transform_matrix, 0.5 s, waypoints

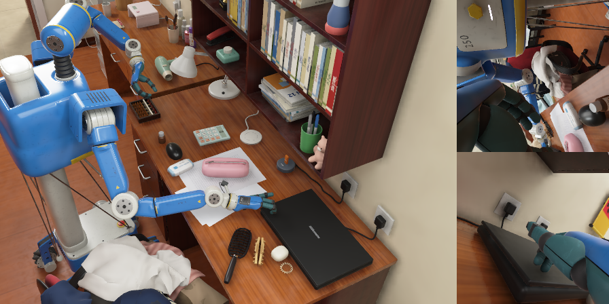R 483 -695 20, 53 -24 -81, 50 -69 53, 0, tips 65 96 80, 23 80 105, 5 85 111. L 398 16 214, 38 -72 -58, 88 47 0, 37, tips 15 -21 124, 21 -72 125, 4 -73 125. Camera -346 -1575 1399, 44 60 -66, 81 -59 1
right matrix: 0.685 0.500 0.530 0.483 0.687 -0.687 -0.238 -0.695 0.245 0.527 -0.814 0.020; gripper: 0.000; thumb: 0.065 0.096 0.080; index: 0.023 0.080 0.105; middle: 0.005 0.085 0.111
left matrix: -0.266 0.885 0.382 0.398 0.512 0.466 -0.722 0.016 -0.817 0.004 -0.577 0.214; gripper: 0.037; thumb: 0.015 -0.021 0.124; index: 0.021 -0.072 0.125; middle: 0.004 -0.073 0.125

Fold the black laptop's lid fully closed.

right matrix: 0.688 0.496 0.530 0.481 0.681 -0.694 -0.234 -0.693 0.252 0.522 -0.815 0.050; thumb: 0.065 0.095 0.080; middle: 0.004 0.083 0.111
left matrix: -0.266 0.885 0.382 0.399 0.513 0.466 -0.721 0.016 -0.816 0.004 -0.578 0.214; thumb: 0.016 -0.021 0.124; middle: 0.005 -0.073 0.125
